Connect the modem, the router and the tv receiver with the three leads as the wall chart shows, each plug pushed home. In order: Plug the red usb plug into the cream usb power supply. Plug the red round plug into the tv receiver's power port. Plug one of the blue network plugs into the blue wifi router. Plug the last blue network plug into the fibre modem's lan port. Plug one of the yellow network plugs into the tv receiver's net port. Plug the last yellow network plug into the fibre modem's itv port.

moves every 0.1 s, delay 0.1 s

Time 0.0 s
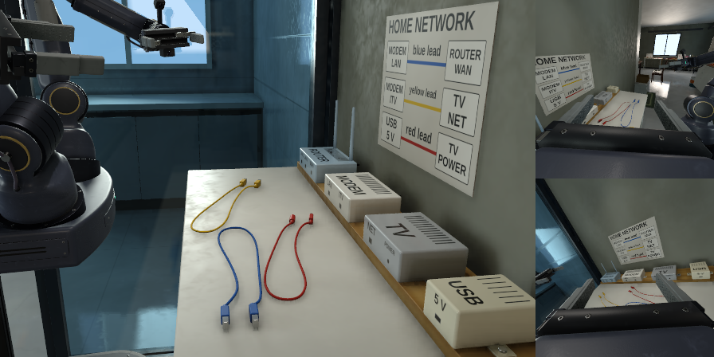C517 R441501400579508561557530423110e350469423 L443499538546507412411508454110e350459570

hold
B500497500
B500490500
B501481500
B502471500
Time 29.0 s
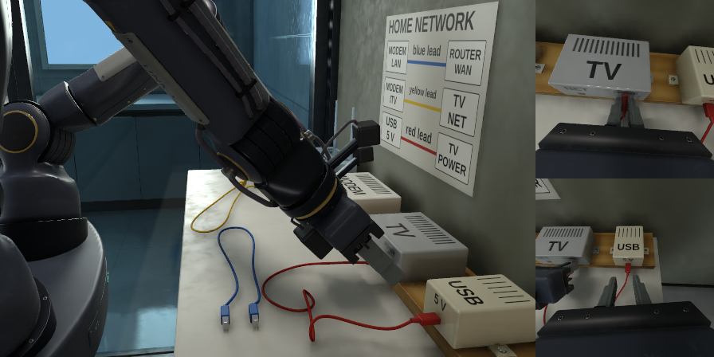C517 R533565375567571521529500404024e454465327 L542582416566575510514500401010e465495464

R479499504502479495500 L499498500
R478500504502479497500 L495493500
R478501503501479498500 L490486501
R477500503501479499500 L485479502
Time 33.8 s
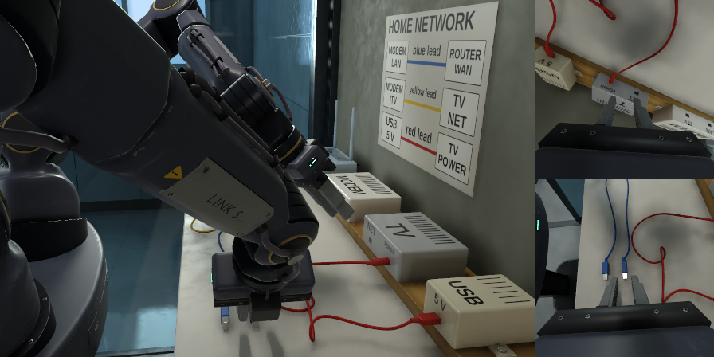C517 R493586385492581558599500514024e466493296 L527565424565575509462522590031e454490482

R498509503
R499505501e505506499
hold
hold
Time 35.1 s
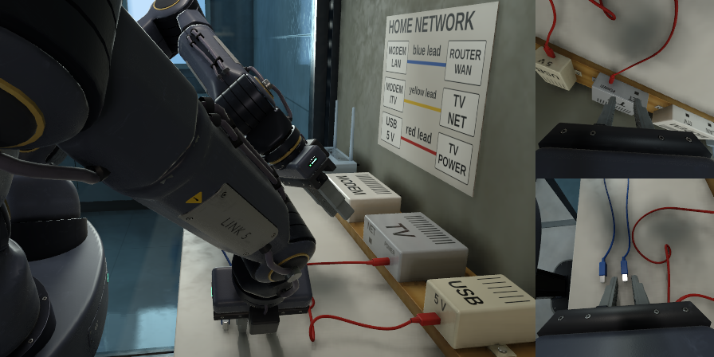C517 R493591386492581559599500514024e470496297 L527565424565575509462522590031e454489482

hold
hold
hold
hold
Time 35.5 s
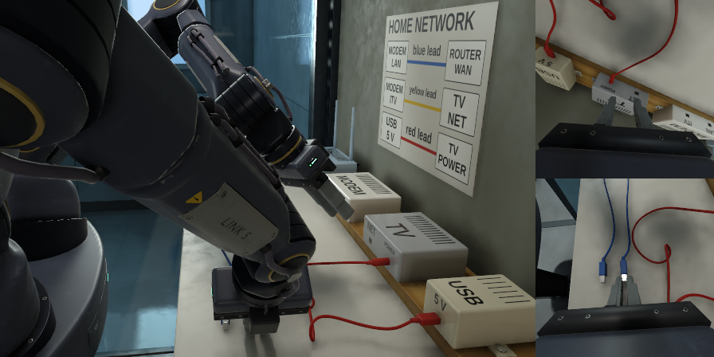C517 R493591386492581558599500514007e470496297 L527565424565575509462522590031e454489482

hold
R499492502499501501500 L493500499495499505503
R499485503499503503500 L486501498490499510500
R499483504498506508500 L483500499487499513500
R499487504497508512500 L483500499486499513500
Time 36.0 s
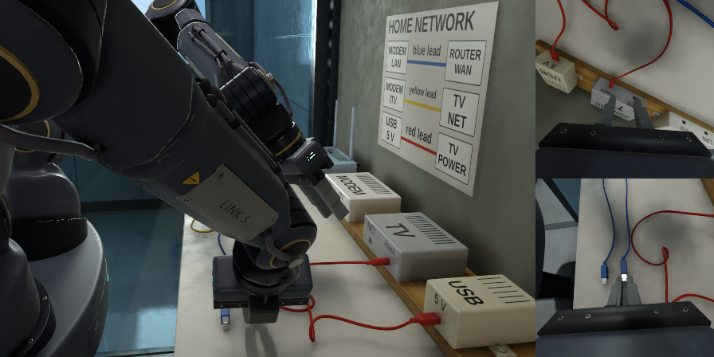C517 R493587387491581558599503511007e469493298 L524566424558581503459527587034e453489484

R499489506496509514500 L483500498486499513500e492509520
R498489507497509514500 L483499499486499513500e493512521
R498489508498510515500 L483499499485499512500
R499489508499510515500 L483499499485499512500
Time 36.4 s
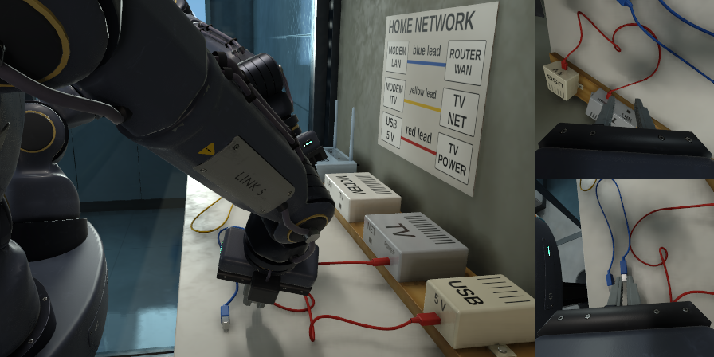C517 R493582389482581556597523498007e469490301 L517565423543590487451535580034e449492492

R499490509500510515500 L483499498485499511500
R499490509501510515500 L484498499485499511500
R499491511502510515500e508510499 L483498499484499511500
R499491511503510515500 L483498499484499511500
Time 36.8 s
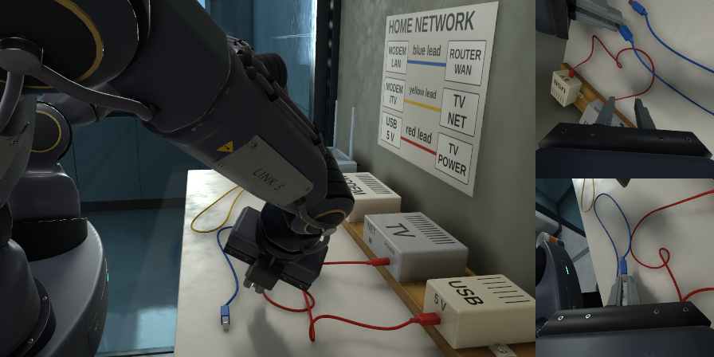C517 R493578393473576559589543484007e472490304 L511565423529590468444543571034e445497500

R500491511504510514500 L484498499484499510500
R500491512505510514500 L484498498484500509500
R500491513505510514500 L484498498483500509500e492530521
R500492513506510514500 L484498498483499509500e492532520
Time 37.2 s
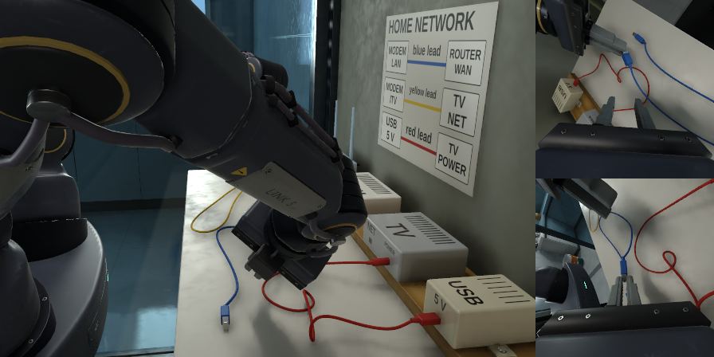C517 R493575398468566567575562476007e474495303 L504564422517584448437550560034e442506509

R501492513507510513500 L484498497483499509500
R501492513508510512500 L485499495483499508500
R502492513508510512500 L487501493483499507500
R501493512508509511500 L491503490484499507500
